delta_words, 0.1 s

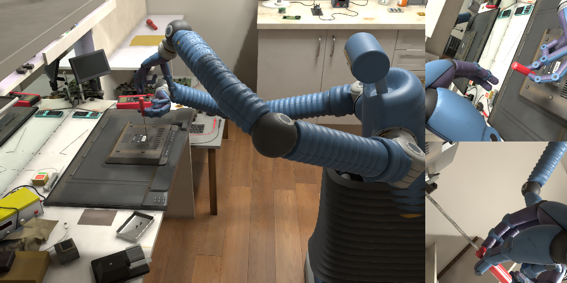R -279 733 1439, -61 -15 -78, 79 1 -62, 15, tips 15 28 145, 23 57 142, 7 57 142, -9 36 58. L -210 616 1346, -7 98 -16, 86 -2 -50, 116, tips 15 27 139, 24 -111 142, 6 -111 142, -9 -31 71. Camera 952, -1 52 85, 100 3 0

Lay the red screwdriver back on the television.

R down 1 near 1 close 14t501517499i499492497m499491496r500500500 L right 26 up 1 near 40 tipaway 0t500500500i500500500m500500500r500500501
